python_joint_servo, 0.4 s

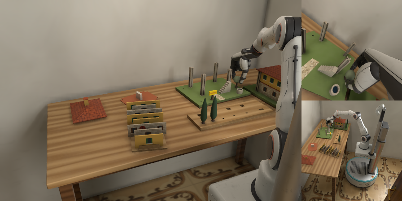R joints 34 33 78 20 47 -66, 717 -331 77, 3 0 -100, 100 -1 3, 22, tips 21 36 177, 22 95 178, 10 64 89, -14 61 79, -31 60 72. Torso joints 374. Base. Camera -329 565 621, 84 -30 -46, -35 -94 -3
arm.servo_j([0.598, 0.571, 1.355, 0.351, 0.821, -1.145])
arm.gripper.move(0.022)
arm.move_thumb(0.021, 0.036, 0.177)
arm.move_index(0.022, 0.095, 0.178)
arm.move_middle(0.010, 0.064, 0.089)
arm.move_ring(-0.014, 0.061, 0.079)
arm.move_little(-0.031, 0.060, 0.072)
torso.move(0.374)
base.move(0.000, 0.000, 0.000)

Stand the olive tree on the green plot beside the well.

arm.servo_j([0.597, 0.576, 1.359, 0.359, 0.811, -1.148])
arm.gripper.move(0.007)
arm.move_thumb(0.022, 0.044, 0.175)
arm.move_index(0.022, 0.088, 0.177)
arm.move_ring(-0.014, 0.062, 0.079)
